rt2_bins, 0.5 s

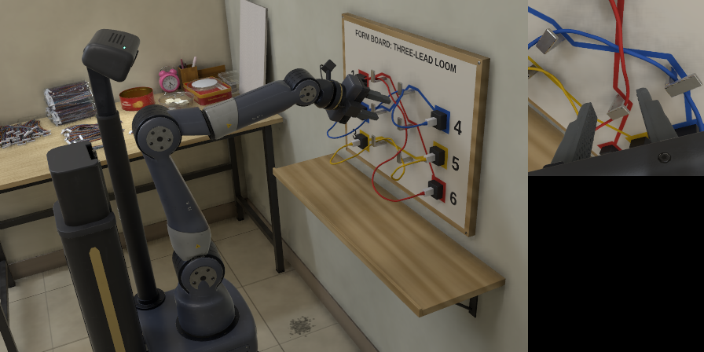R 557 -25 312, 91 0 -42, 39 -41 83, 44. Base. Camera -173 -1193 844, 30 84 -45, 92 -38 -9

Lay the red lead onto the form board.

0 107 117 133 119 153 135 117 128 128 128
